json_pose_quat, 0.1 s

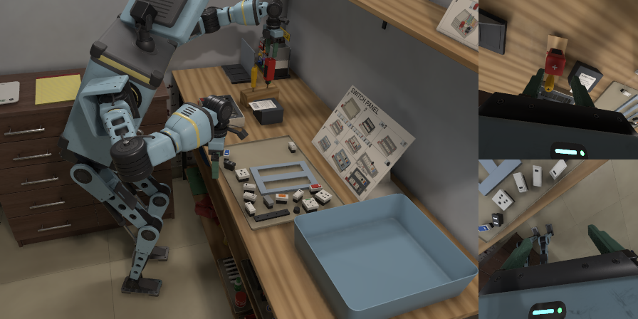R 401 -334 193, 0 0 -100, 0 -100 0, 110. L 592 486 264, 0 1 -100, 50 -86 -1, 53. Base. Camera 488 -1450 1027, -1 81 -59, 100 4 4
{"right": {"position": [0.401, -0.334, 0.193], "rotation": [0.001, -1.000, 0.001, 0.002], "gripper": 0.110}, "left": {"position": [0.592, 0.486, 0.264], "rotation": [0.004, -0.965, -0.261, 0.000], "gripper": 0.053}, "base": [0.000, 0.000, 0.000]}

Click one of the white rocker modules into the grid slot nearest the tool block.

{"right": {"position": [0.401, -0.335, 0.193]}, "left": {"position": [0.607, 0.448, 0.268], "rotation": [0.004, -0.976, -0.219, 0.000]}}
